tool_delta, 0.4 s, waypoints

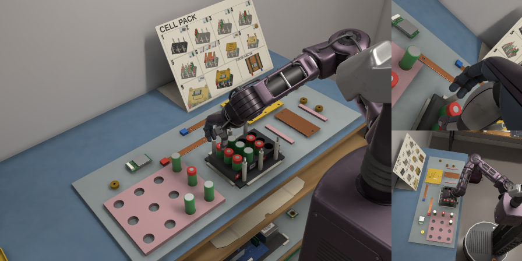R 24 719 800, -1 100 -1, -56 0 83, 33, tips 12 16 104, 20 63 105, 5 62 105, -8 34 55, -18 32 50. Base. Camera 1708, -3 65 76, 100 4 0

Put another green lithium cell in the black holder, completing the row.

R566501515500499558499t500500500i500500500r500500500l499500500 B500500500
